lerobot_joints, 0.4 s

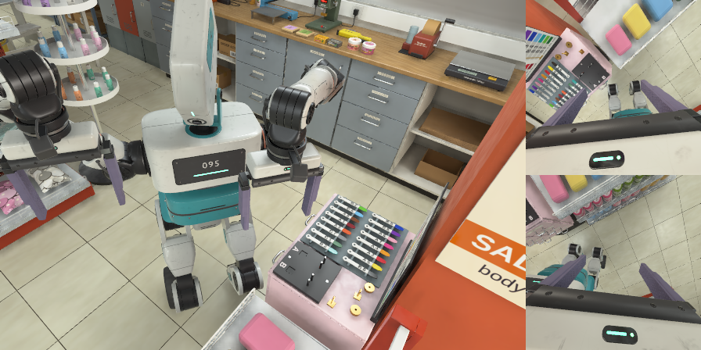R joints -10 144 46 81 -36 115 -148, 338 -284 307, 0 0 -100, 0 -100 0, 128. L joints 151 8 -127 64 -28 102 -138, 432 83 262, 0 0 -100, 0 -100 0, 128. Torso joints 215. Base. Camera 843 -119 785, -69 28 -67, 32 94 6
{"right_j1.pos": -9.6, "right_j2.pos": 143.5, "right_j3.pos": 45.7, "right_j4.pos": 81.5, "right_j5.pos": -35.6, "right_j6.pos": 114.8, "right_j7.pos": -148.0, "right_grip.pos": 100, "left_j1.pos": 151.1, "left_j2.pos": 8.1, "left_j3.pos": -126.7, "left_j4.pos": 63.5, "left_j5.pos": -28.1, "left_j6.pos": 102.4, "left_j7.pos": -138.4, "left_grip.pos": 100, "t1.pos": 214.5, "forward.pos": 0.0, "left.pos": 0.0, "turn_left.pos": 0.0}

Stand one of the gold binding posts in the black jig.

{"right_j1.pos": -9.4, "right_j2.pos": 143.4, "right_j3.pos": 45.7, "right_j4.pos": 81.6, "right_j5.pos": -35.6, "right_j6.pos": 114.7, "right_j7.pos": -147.9, "right_grip.pos": 100, "left_j1.pos": 151.1, "left_j2.pos": 8.0, "left_j3.pos": -126.7, "left_j4.pos": 63.5, "left_j5.pos": -28.1, "left_j6.pos": 102.5, "left_j7.pos": -138.4, "left_grip.pos": 100, "t1.pos": 214.5, "forward.pos": 32.7, "left.pos": 3.3, "turn_left.pos": 12.0}
